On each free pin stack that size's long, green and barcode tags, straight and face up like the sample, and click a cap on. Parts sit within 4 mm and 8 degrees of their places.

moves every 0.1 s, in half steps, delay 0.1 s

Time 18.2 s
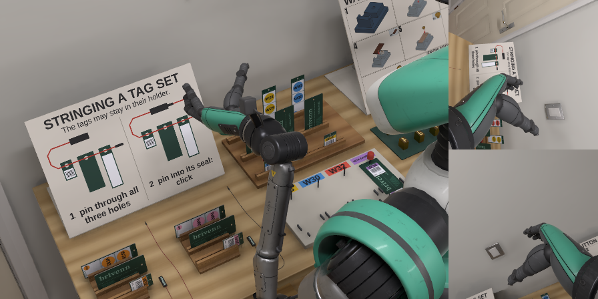C544 R545672554408535520509469595096t515488623i521606624m504606625r487607622l472604602e656709542 L482701503492485599593463502096t515512623i521394624m504394625r487393622l472396602e502774417

hold
Lm500502500
Li498500500m500519499r500511501l500502501
Li496500500m500544485r500542494l502524507
Li495500500m502555462r502563467l506554496
Lm502541456r503551448l507561468
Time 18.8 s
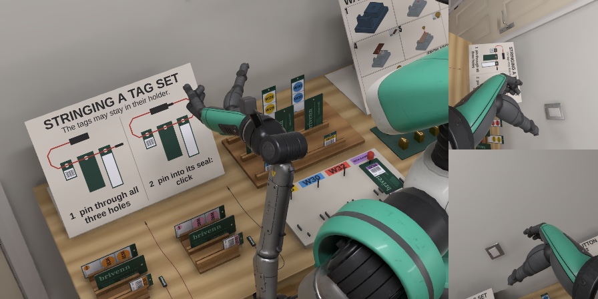C544 R545672554408535520509469595096t515488623i521606624m504606625r487607622l472604602e656709542 L482701503492485599593463502080t515512623i517394624m504439609r488437613l474423609e502774417

Li498500500m502517469l505539455
Ll501510465
Lm500501494l500499484
Li500501500m500500496r500499495l500499494
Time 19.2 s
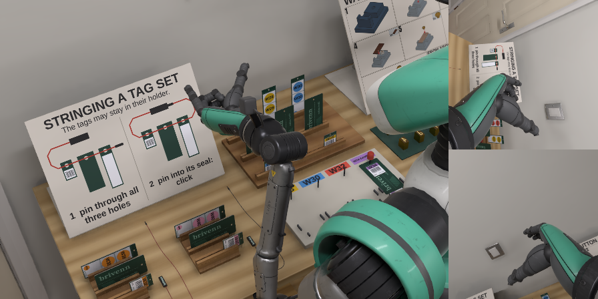C544 R545672554408535520509469595096t515488623i521606624m504606625r487607622l472604602e656709542 L482701503492485599593463502072t515512623i515395624m506456578r490461571l478461563e503774417

L499492506496502503500t500494501i500506501
L499482518491508509500t500489501i500511501
L501476528484512512500t500488501i500515501
L499476534481516517500t500487500i500514500
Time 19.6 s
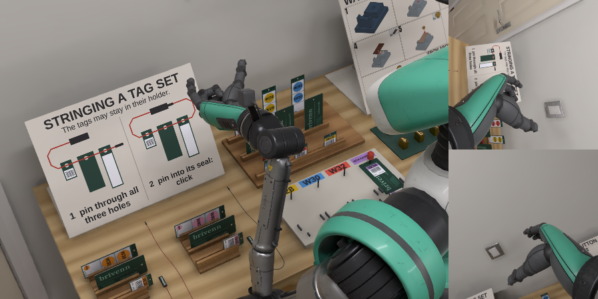C544 R545672554408535520509469595096t515488623i521606624m504606625r487607622l472604602e656709542 L482699506497491600594467500056t515502624i516407625m506456575r490460566l478461560e499770421

L503482536479520521500t500487500i500513500
L506492535477522521500t500487500i500513500
L508500534477522521500t500487500i500512500
L510506535477522521500t500489500i500512500e469468501
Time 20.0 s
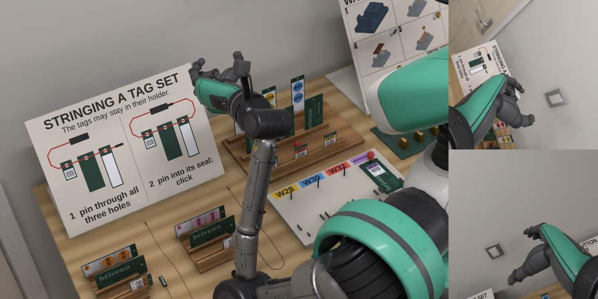C544 R545672554408535520509469595096t515488623i521606624m504606625r487607622l472604602e656709542 L484697514512508599598481490032t515487624i516423625m506456575r490460566l478461560e492763424

L514510537477522521500t500491500i500512500e471468502
L514512537475522520500t500491500i500510500
L515514538475522520500t500491500i499505500
L515514538475520520500t500499500
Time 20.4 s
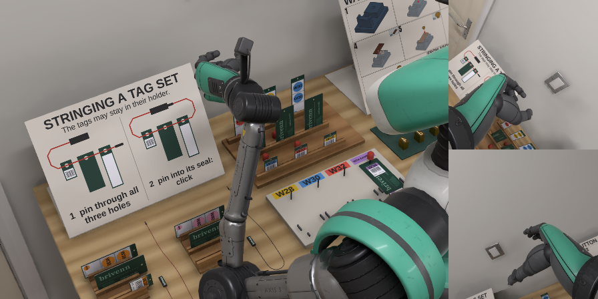C544 R545672554408535520509469595096t515488623i521606624m504606625r487607622l472604602e656709542 L487700522525528593597492477014t515475624i516436625m506456575r490460566l478461560e487757426

L514514540475520520500t501489497i502513496m500500498r500500498l500500498
L514516540475520520500t500498500i500502500m500500499r500500499l500500499
L515518538475520520500t500497501
L515518538475520520500t499500501i499498501r500500501
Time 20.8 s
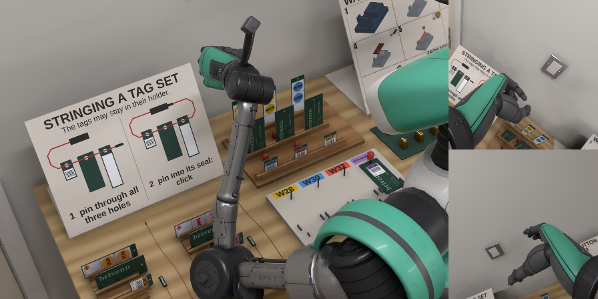C544 R545672554408535520509469595096t515488623i521606624m504606625r487607622l472604602e656709542 L490705530532548582593501463008t515470624i516439625m506456574r490460565l478461559e484750430

L515518538476522519500t501483494i502516494m500500498r500500499l501500499
L514522537476522519500t500499500i500498500m500500501r500500501l501500501
L510524535475520520500
L507524533475520520500l500500501
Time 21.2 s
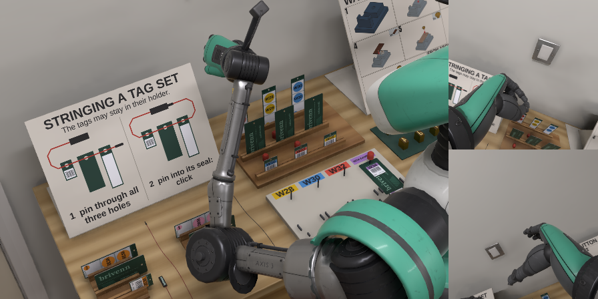C544 R545672554408535520509469595096t515488623i521606624m504606625r487607622l472604602e656709542 L493710537535566566586505449002t515466624i516441624m506456574r490460566l479461560e483742436

L503526531475520520500
L501530531476522519500
L500532530476522519500
L498534529478522520500e497462517
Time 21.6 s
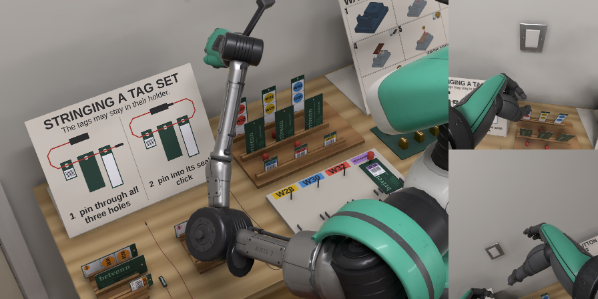C544 R545672554408535520509469595096t515488623i521606624m504606625r487607622l472604602e656709542 L493717543534582547576506435007t515469625i516438625m506456575r490460566l479461560e483736441

L494536527478522520500e492454510
L491536525476522519500e497456514
L492536523476522519500
L492540523478522520500
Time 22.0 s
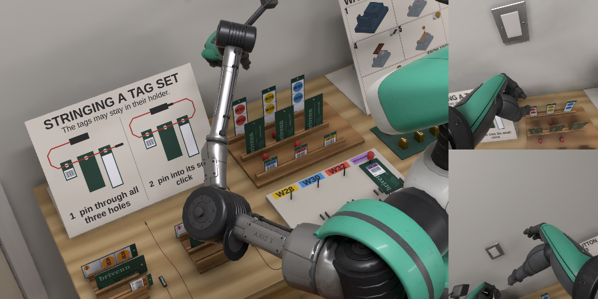C544 R545673553408535520509469595096t515488623i521606624m504606625r487607622l472604602e656709542 L492725548528592526563502423007t515469625i516437625m506456575r490460566l479461560e483727444

L493538521478522520500
L492538518478522520500
L490544517479518518500
L488550518482516515500
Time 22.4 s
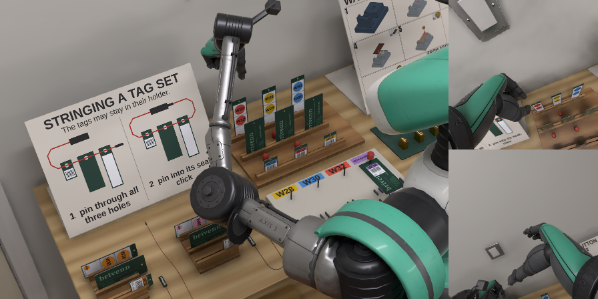C544 R545672554408535520509469595096t515488623i521606624m504606625r487607622l472604602e656709542 L490734551518598506551496414007t515469625i516437625m506456575r490460566l479461560e487723450

L491552516
L494546510
L497532505
hold
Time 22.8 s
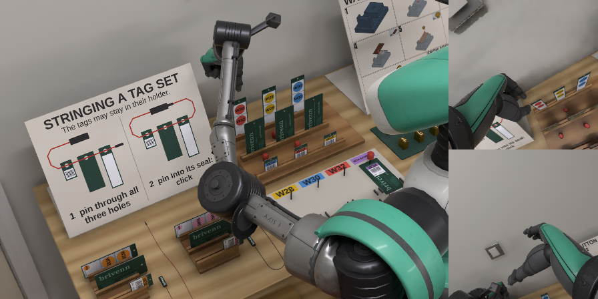C544 R545673554408535520509470595096t515488623i521606624m504606625r487607622l472604602e656709542 L488744554515599502547494412007t515469625i516437625m506456575r490460566l479461560e489725452

R501498498
L500498500
L500500500
L496512503
L492532507500498500500
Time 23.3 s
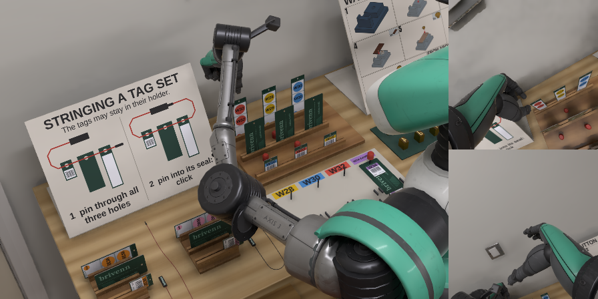C544 R545672554408535520509469595096t515488623i521606624m504606625r487607622l472604602e656709542 L488744554515599502547495412007t515469625i516437625m506456575r490460566l479461560e489726451

L491544509
L493546505501498498500
L498538503
L502534501t500498500
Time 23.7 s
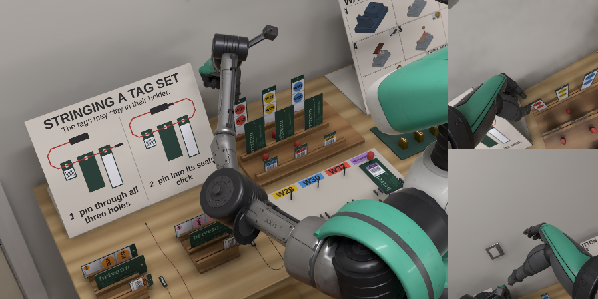C544 R545672554408535520509470595096t515488623i521606624m504606625r487607622l472604602e656709542 L486753555515599502548494413007t515469625i516437625m506456575r490460566l479461560e490730451

L504528500t500494500i500503501
L504528500t500494500
L503520499t500494500i500505500
Lt500495500i501507500
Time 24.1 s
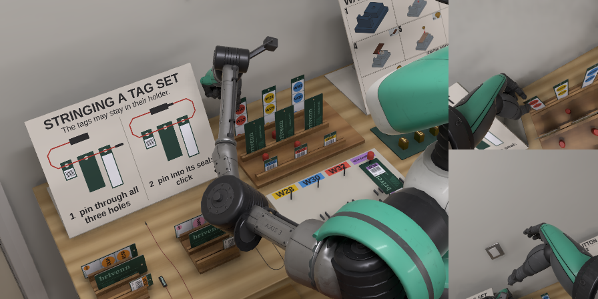C544 R545672553408535520509469595096t515488623i521606624m504606625r487607622l472604602e656709542 L487759555515599502548495413001t515464625i516440626m506456575r490460566l479461560e490733450

L500500500t500495500i501507500
Lt500495500i501507500e497492501
Lt500496498i501505498m500501499r500500499
Lt501493497i501506497m500500497r500500497l500500498
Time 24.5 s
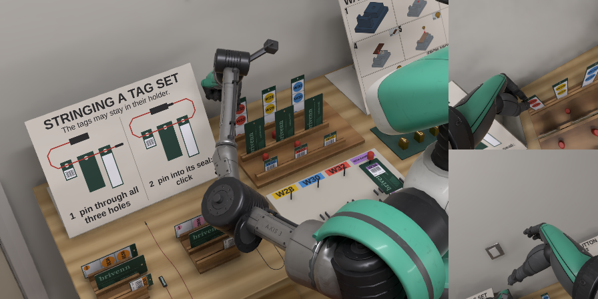C544 R545672553408535520509469595096t515488623i521606624m504606625r487607622l472604602e656709542 L487760555515599502548495413000t515460625i517447626m506456575r490460566l479461560e490732450

L500500500t501492496i501505497l501500497
Lt501487497i501507498m500500497r500500497
Lt501488497i501506498m500500497r500500497l501499497
L500478500m500500497r500500497
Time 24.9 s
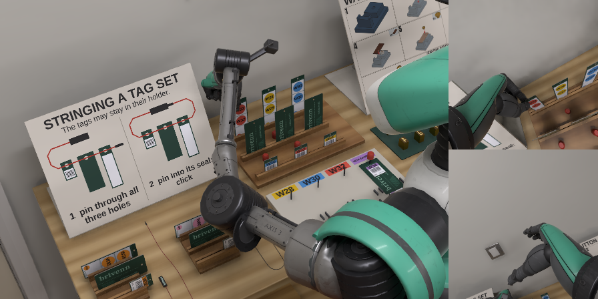C544 R545672554408535520509469595096t515488623i521606624m504606625r487607622l472604602e656709542 L487760555515599503548495413000t515460625i517449625m506456571r490460563l479461557e490732450

L499446502497500501500
L498416503491496500500i501509497m500500497r500500497l500500498
L500404504480494495500e531406543
L503410502474492493500e544388548
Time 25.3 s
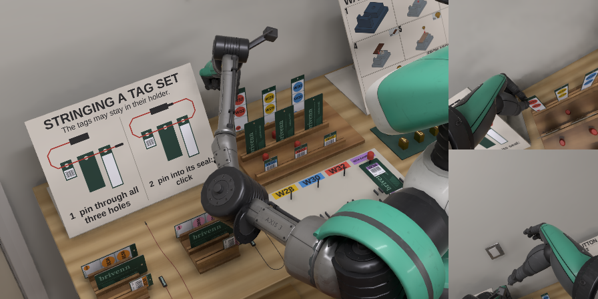C544 R545672553408535520509469595096t515488623i521606624m504606625r487607622l472604602e656709542 L487748556516599498550491414000t515459625i516447626m506456568r491460560l479460554e493721456

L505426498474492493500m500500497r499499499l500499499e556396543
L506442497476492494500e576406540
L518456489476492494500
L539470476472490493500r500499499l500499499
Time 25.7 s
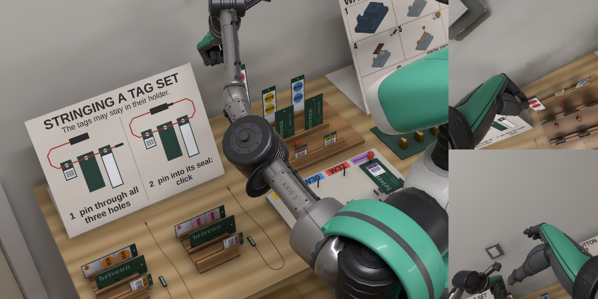C544 R545672554408535520509469595096t515488623i521606624m504606625r487607622l472604602e656709542 L488733555522596482553472420000t515459625i516448626m506456564r490459558l479459553e508701464

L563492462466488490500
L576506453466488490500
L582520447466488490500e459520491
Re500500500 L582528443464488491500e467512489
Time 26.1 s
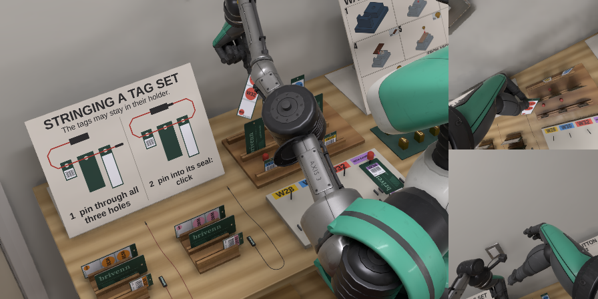C544 R546672554408535520509470595096t515488623i521606624m504606625r487607622l472604602e657709541 L503731547531588463557452433000t515459625i516448626m506456564r490459557l478458552e512699466

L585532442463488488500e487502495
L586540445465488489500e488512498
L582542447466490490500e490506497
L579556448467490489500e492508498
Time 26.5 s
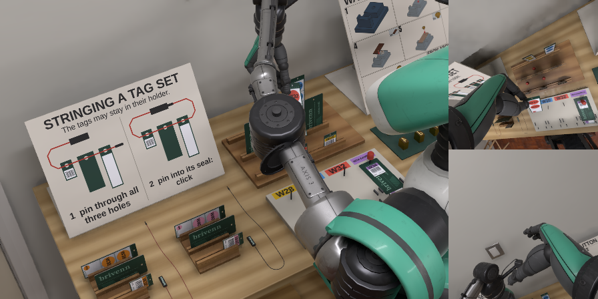C544 R545672554408535520509469595096t515488623i521606624m504606625r487607622l472604602e656709542 L520737535540575447558434451000t515459625i516448626m506456564r490459557l478458552e509700465

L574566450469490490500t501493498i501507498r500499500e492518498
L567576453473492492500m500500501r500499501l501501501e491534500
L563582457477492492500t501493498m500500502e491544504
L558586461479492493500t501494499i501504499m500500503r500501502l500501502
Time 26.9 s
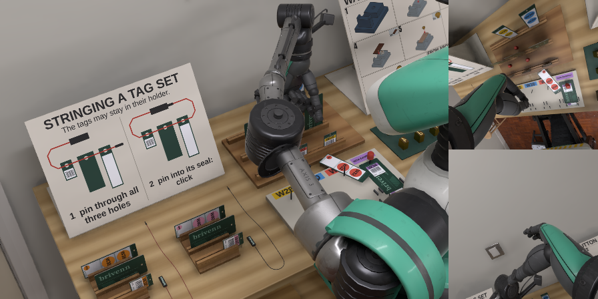C544 R545672553408535520509469595096t515488623i521606624m504606625r487607622l472604602e656709542 L536750525548560436556423469000t514459625i517449625m506456565r490458558l479459552e508706465

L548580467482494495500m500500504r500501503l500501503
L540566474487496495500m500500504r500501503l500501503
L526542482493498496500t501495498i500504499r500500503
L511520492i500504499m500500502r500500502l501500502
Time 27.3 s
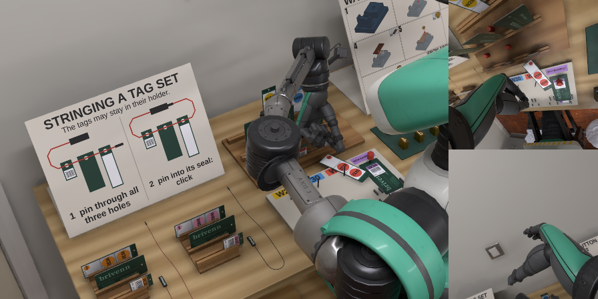C544 R545672554408535520509470595096t515488623i521606624m504606625r487607622l472604602e656709542 L545765519553550431553418481000t514458625i517448626m506456569r490459561l478460556e508714466

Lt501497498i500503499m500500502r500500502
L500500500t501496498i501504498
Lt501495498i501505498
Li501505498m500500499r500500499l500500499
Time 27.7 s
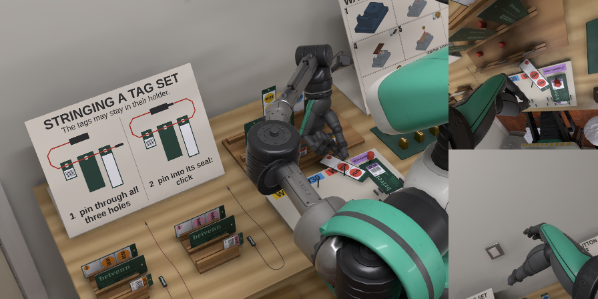C544 R545672553408535520509469595096t515488623i521606624m504606625r487607622l472604602e656709542 L546767518553550431553417481000t514459624i517448626m506456571r490459563l479460557e508715466

L500492500504506500500t501496499i501504499
L501480498514516496500t501503499i500498500m500500501r500501500l500500501
L503470499520524493500t501510500i499491500m500500503r500500502
L503468499523528492500t501512500i499489500l500501502
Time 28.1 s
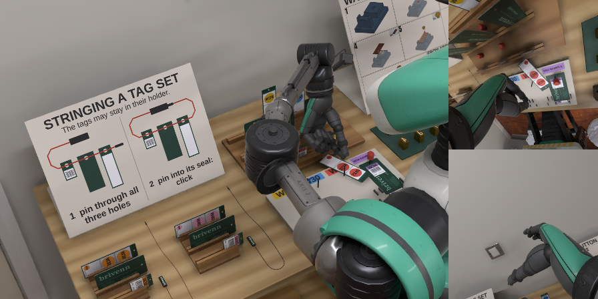C544 R545672554408535520509470595096t515488623i521606624m504606625r487607622l472604602e656709542 L546764518549553430550418472000t514460624i517447626m506456571r490459563l479460557e505713464

L503474499520524493500t500509500i499491500m500500502r500500502l500500502
Lt500504500
Lr500501501l500500501
Li499499500
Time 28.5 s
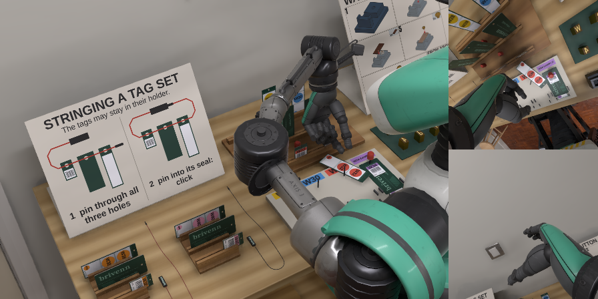C544 R545672554408535520509469595096t515488623i521606624m504606625r487607622l472604602e656709542 L546760518541559431542420457009t515470624i516437625m506456574r490460566l479461560e502711463

Lt500499500
L500498500t500500501i499497501
Lt500509502i499487502
Lt500525503i499472502
Lt500536500i500464498
Lt500532496i501471495
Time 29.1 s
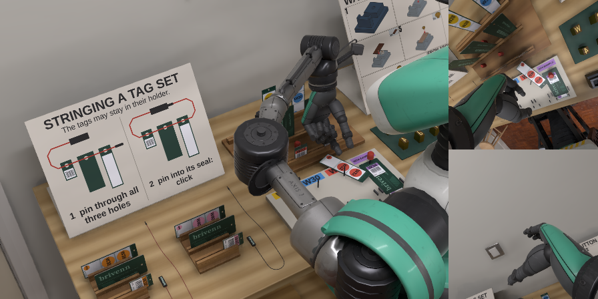C544 R545672554408535520509469595096t515488623i521606624m504606625r487607622l472604602e656709542 L546760518542559431542420457036t515486627i514415628m506456574r490460566l478461560e502711463

Li501485496
hold
hold
hold
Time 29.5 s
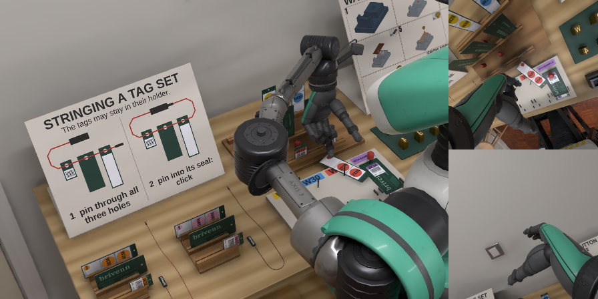C544 R545672554408535520509469595096t515488623i521606624m504606625r487607622l472604602e656709542 L546760518542559431542420457071t515512623i515394624m506456574r490460566l478461560e502711463

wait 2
Li500501500
hold
Lt500496501i500501500
L500500500505506498500t501487502i500503501
